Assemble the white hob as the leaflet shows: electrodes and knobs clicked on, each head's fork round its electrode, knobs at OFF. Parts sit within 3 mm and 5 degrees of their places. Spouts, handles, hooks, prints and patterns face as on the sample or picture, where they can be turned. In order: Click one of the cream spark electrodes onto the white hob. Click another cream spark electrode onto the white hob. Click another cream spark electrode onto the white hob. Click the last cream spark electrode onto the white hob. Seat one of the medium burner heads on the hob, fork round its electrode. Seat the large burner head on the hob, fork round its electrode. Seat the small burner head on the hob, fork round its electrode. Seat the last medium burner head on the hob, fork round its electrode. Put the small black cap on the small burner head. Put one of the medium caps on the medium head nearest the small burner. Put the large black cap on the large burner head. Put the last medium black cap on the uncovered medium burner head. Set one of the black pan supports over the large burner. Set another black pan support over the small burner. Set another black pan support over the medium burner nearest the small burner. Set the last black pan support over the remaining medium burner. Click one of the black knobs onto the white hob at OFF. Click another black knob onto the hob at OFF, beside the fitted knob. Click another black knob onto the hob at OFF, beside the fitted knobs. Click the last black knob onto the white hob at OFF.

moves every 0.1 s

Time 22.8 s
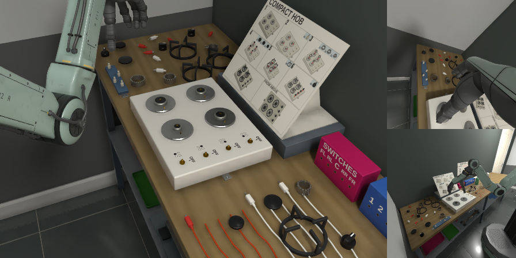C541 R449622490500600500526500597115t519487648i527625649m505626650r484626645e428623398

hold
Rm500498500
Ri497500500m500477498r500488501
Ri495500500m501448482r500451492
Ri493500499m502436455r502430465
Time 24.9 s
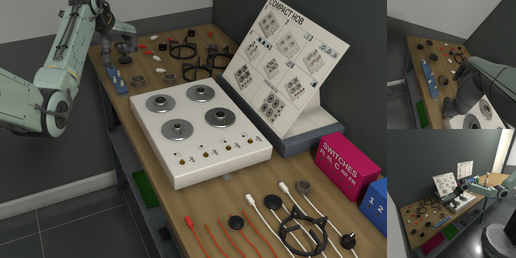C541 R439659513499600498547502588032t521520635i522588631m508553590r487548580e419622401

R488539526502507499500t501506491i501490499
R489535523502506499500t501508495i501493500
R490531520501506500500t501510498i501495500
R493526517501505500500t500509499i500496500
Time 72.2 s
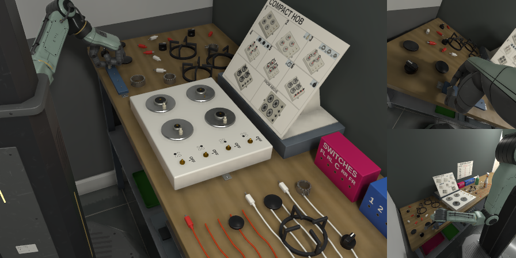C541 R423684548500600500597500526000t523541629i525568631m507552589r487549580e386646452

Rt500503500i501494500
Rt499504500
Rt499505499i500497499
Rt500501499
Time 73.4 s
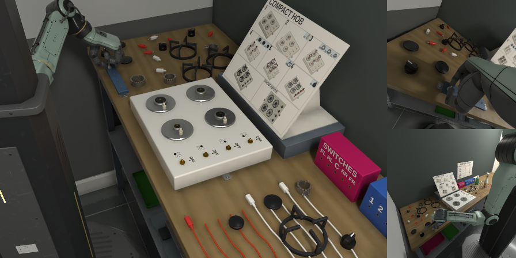C541 R423684548500600500596500526000t522542629i525565631m508552580r487549572e386646452

R500499500m500501498r500501497
R500496500
R500492500
R501488499
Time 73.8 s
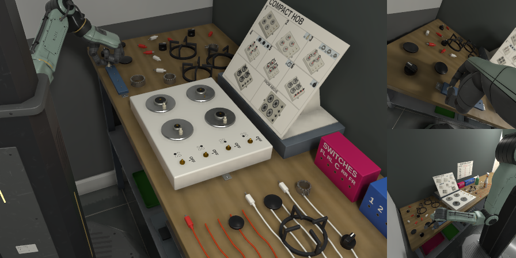C541 R423682548500600500596500526000t522542629i525565631m508553579r487550570e386646453

R503486497
R510486493500499499500
R520487486500498499500
R531490479499498499500
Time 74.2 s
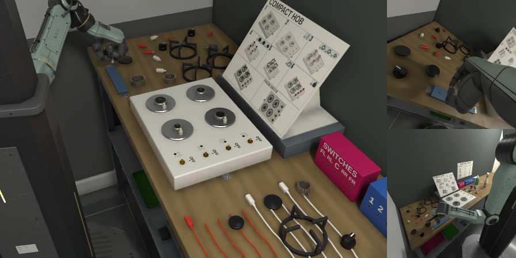C541 R430675543501600500596499528000t522542629i525565631m508553579r487550569e386646451

R539491473499497499500
R543492470500496499500
R544493470500496499500
R544494470500496498500
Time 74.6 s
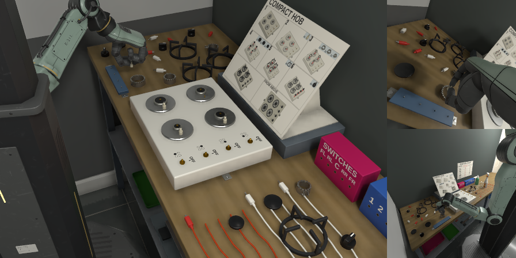C541 R449672530501600500594499534000t522542629i525565631m508553579r487550569e385646445

R543493470500496498500
R542493470499497498500
R542493471499497498500
R543494471500496498500
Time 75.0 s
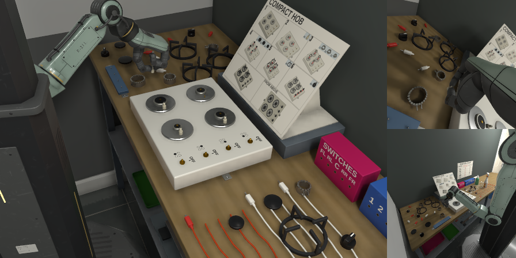C541 R468669516503600499592498540000t522542629i525565631m508553579r487550569e383646445

R544494471500496498500
R544494470499497498500
R544494470499497498500
R544497469500496498500
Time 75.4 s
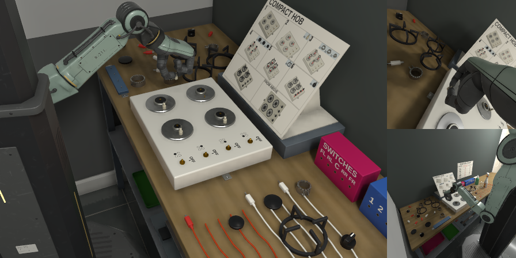C541 R487666502505600500589496545000t522542629i525565631m508553579r487550569e389646449

R544500469500496498500
R541502472500497498500
R535504476499497499500
R526505482499498499500
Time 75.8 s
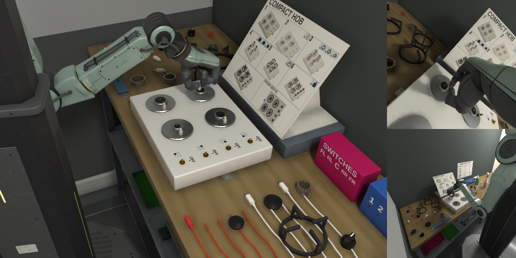C541 R504668490506600500586495550000t522542629i525565631m508553579r487550569e400645451

R514503490
R505502497500500499500
R501501500
R500500500
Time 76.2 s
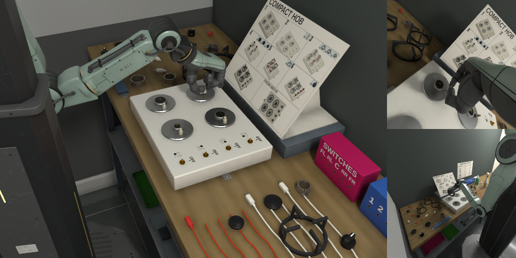C541 R507668488507600500586494550000t522542629i525565631m508553579r487550569e402645451

hold
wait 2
R500502500
R500505500501500500500
R500508500
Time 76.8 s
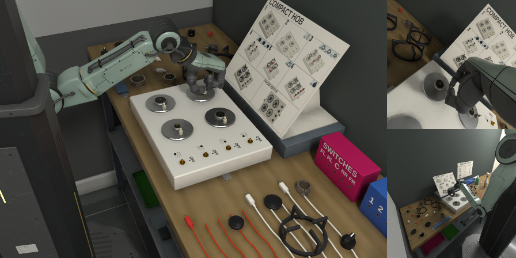C541 R507670488507600500586494550000t522542629i525565631m508553579r487550569e401645450

R500510500
R500507500
R500504500
R500503500
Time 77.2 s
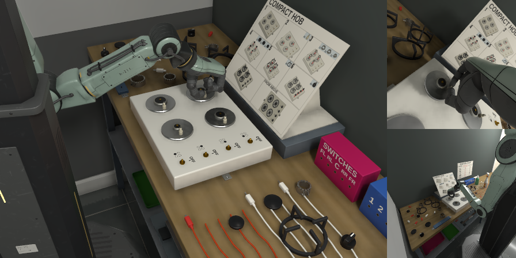C541 R507673489507600501586494550000t522542629i525565631m508553579r487550569e400645450

hold
R500502500
hold
hold
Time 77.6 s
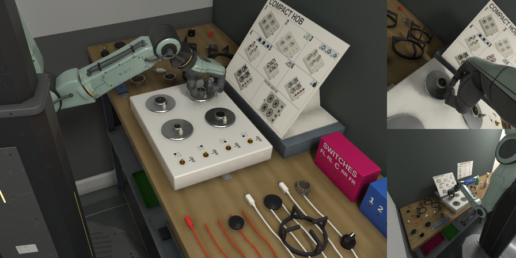C541 R507673489507600501586494550000t522542629i525565631m508553579r487550569e400645450

R500504500
R500506500
R500509500
R500512500
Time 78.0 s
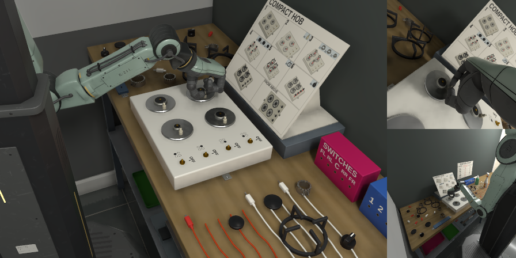C541 R507673488508600501586493550000t522542628i525564630m508553579r487550569e400645450

R500514500500500501500
R500515500
R500515500
hold
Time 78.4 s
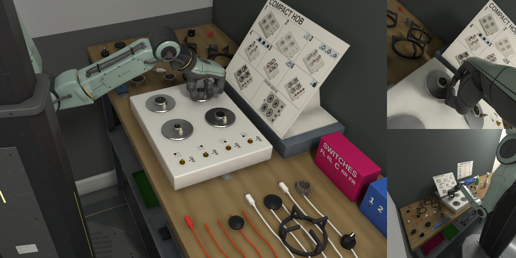C541 R507674488508600502586492550000t522541627i525565629m508553579r487550569e400645450

R500510500
R500504500
R500501500
R500498500
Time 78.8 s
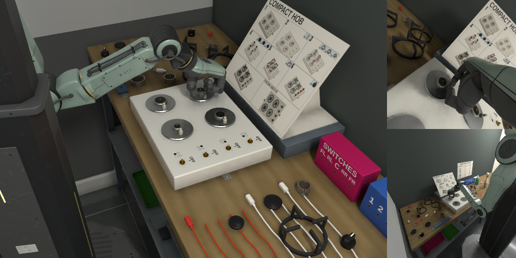C541 R507673488507600501586494550000t522542629i525565631m508553579r487550569e400645450

R500497500
R500497500
R500497500
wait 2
Rt500502499i500497499
Rt500500499i500501500
R500498500t500499500
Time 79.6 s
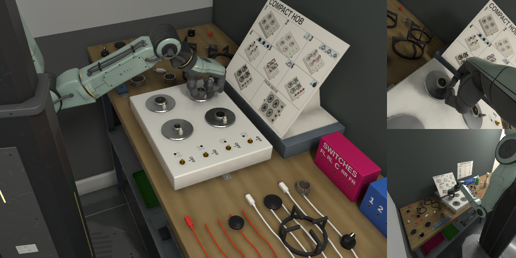C541 R507673488507600501586494550000t522542630i525564632m508553579r487550569e400645450

hold
Rt500499500i500502500
Rt500499500
Rt500495500i499505500m500500501r500500501
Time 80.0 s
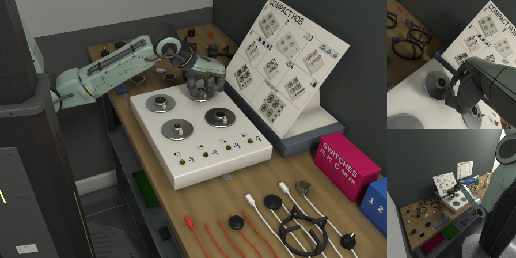C541 R507672488507600501586494550000t522541630i525566631m508553579r487550569e401645450

Rt500494499i499509499m500499505r500499505
Rt500496499m500500507r500499507
Rt500500499m499500507r500499507
Rt500502500m499500505r500500505
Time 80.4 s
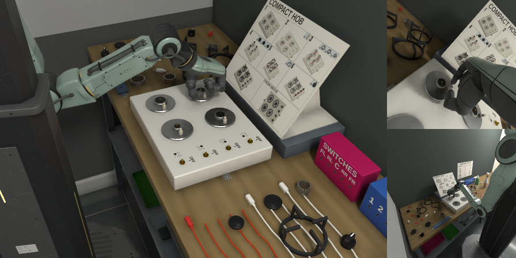C541 R507672488507600501586494550009t522535629i524575630m508552584r487549575e401645450

Rm500500504r500500503
hold
hold
R500497500
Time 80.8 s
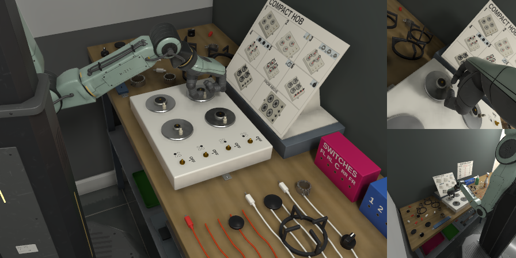C541 R507672488507600501586494550007t522537629i524576630m508552589r487549579e401645450

R500492500
R500483500
R500477500
R500481500
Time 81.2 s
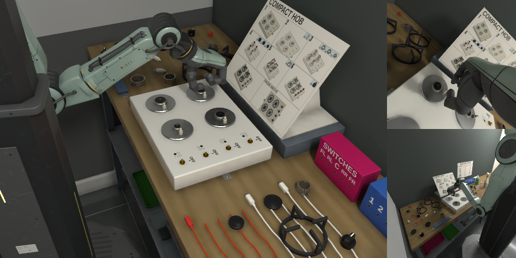C541 R507665488507600501586494550007t522537629i524576630m508552589r487549579e403645451

R500489500
hold
hold
R500500500
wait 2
Rt500496505i498505507
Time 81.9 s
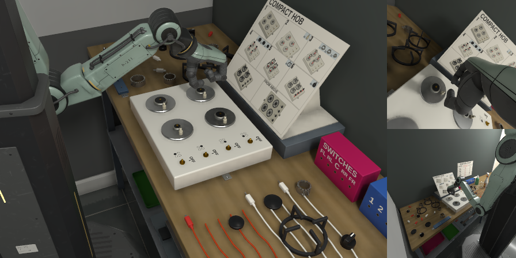C541 R507663488507600501586494550007t522537629i524576630m508552589r487549579e404644451

Rt500484515i496520517
Rt500466520i496538518
Rt499458513i498537510
Rt500469504i500527500
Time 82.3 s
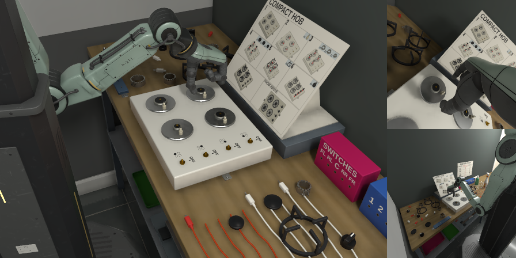C541 R507663488507600501586494550059t522504650i519613651m508552589r487549579e404644451

Rt498484499
Rt498493498
hold
hold
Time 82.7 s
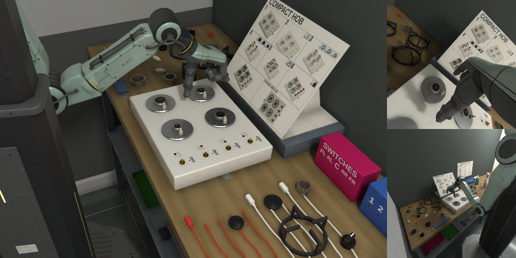C541 R507663488507600501586494550081t520488648i520625648m508552589r487549579e404644451

hold
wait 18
R500499502t500508502i500491502
R500498505500499500500t500512502i500488502
R501495515499499499500t500514501i500486501
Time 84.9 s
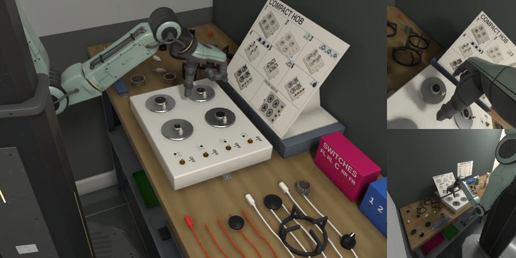C541 R507663489507600501586494550076t520491648i520620650m508552589r487549579e405644451

R502492526498498499500t500511500i500489500
R503489537497497499500t500509500i500490500
R503489545496497499500t500509500i500490500
R503489549496497499500t500510500i500495500
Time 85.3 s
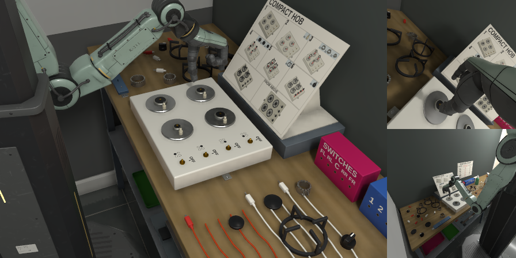C541 R509658505508600496584495554052t520507649i520603650m508552589r487549579e411643457

R503490549497496498500t500502500i500496500
R503494549497496498500t500502500
R503499549497496498500t500499500i500499500
R503504550497496498500t500504500i500496500m500500498r500500499
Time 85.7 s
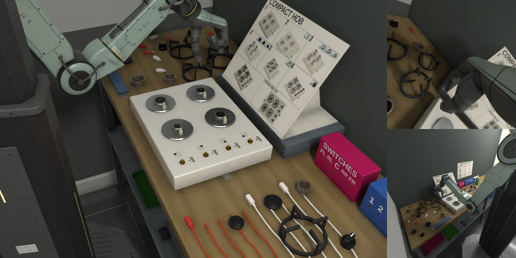C541 R510656524510599492581497558046t520511649i520599650m508552589r487549579e419638468

R503509550497496498500t500500499i500499500m499500500r500500501
R503512549497497498500t500502500m500500501
R503514548497497498500r500500501
R503514549498496498500
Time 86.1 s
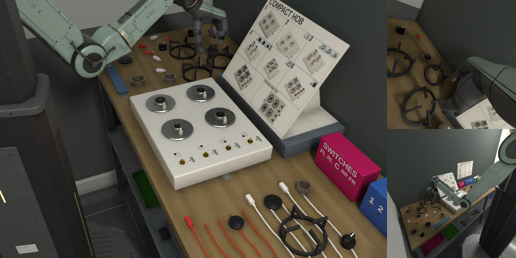C541 R512661548514598486578499563043t520513649i520598650m508552590r487549580e424633480

R503514549498496498500
R504514548498496497500
R503514548498496497500
R503515544498497498500
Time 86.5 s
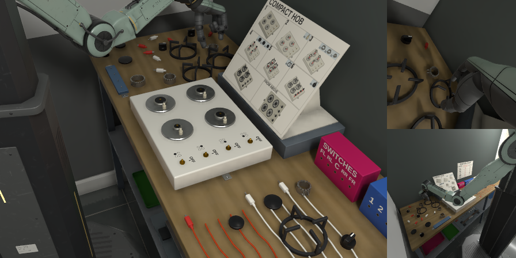C541 R514666568517597482574499567043t520513649i520598650m508553590r487549580e428624494

R503516539498497498500
R503517532499497498500
R502518526499498498500
R501514516
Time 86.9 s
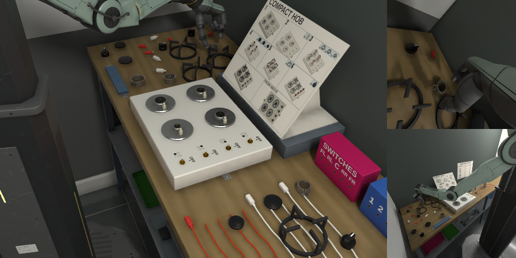C541 R516674585520596478571501570043t520514649i520598650m508553590r487549580e432613506

R501507507
R501503501
hold
R501501500
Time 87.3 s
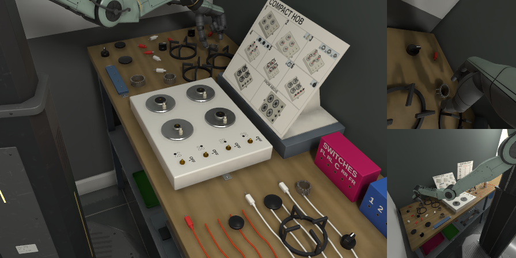C541 R516676587521595479571500570043t520514649i520598650m508553590r487549580e433611507

R501501500500499500500
R500500500
hold
hold
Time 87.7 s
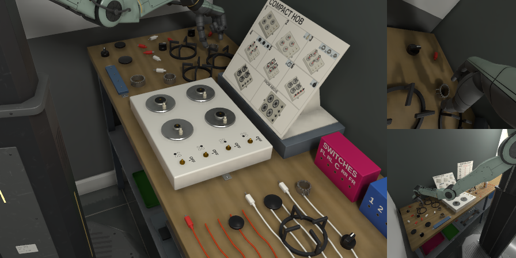C541 R516676587521595479570500571043t520514649i520598650m508553590r487549580e433611507

R500502500t500502500i500498500
R501506500500501500500t500506500i500494500
R501511500t500509500i500491500
R500514500t499511500i500490500
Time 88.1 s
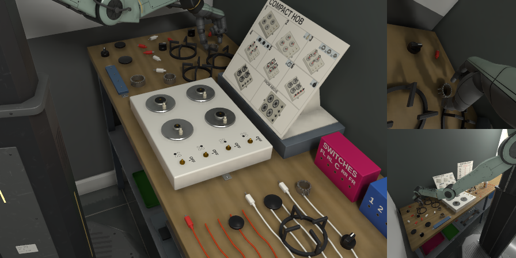C541 R516680587521596479571500570032t520520649i520591650m508553590r487549580e434610508

R500511500t499511500i500489500
R500506500t500510500i501489500
R500503500t500506500i500494500
Rt501503499i501495499m500500499r500500499
